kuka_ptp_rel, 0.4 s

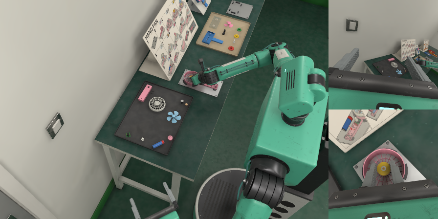R joints 12 60 -42 111 7 -68 -96, 542 -451 33, 59 -36 -72, -52 -86 0, 31. L joints 3 37 52 129 -74 80 -15, 418 418 475, 73 -68 -7, -67 -73 13, 110. Torso joints 716. Base. Camera 252 718 1526, 20 -50 -84, -92 -38 1

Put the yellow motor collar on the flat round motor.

R: PTP_REL {A1 0.00, A2 0.39, A3 0.14, A4 0.55, A5 0.27, A6 -0.27, A7 0.05}
R: GRIP(0.7)
L: PTP_REL {A1 -0.10, A2 -0.10, A3 0.25, A4 0.12, A5 0.13, A6 0.10, A7 -0.02}
